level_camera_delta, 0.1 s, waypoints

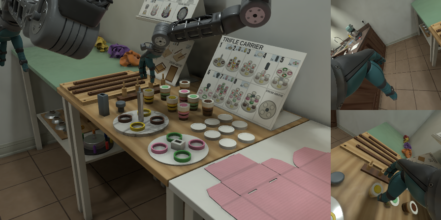R -78 433 1341, 0 100 0, -49 0 87, 66, tips 15 6 125, 24 88 125, 6 88 125, -10 40 66. L -462 269 959, 0 100 0, 87 0 -50, 96, tips 15 12 123, 21 -106 124, 4 -106 125, -13 -107 122. Base. Camera 551, 0 40 92, 100 1 0

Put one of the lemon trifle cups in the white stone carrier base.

R502521499500507500501t500499500i500500500m500500500r500500500 L500500500 B500500500
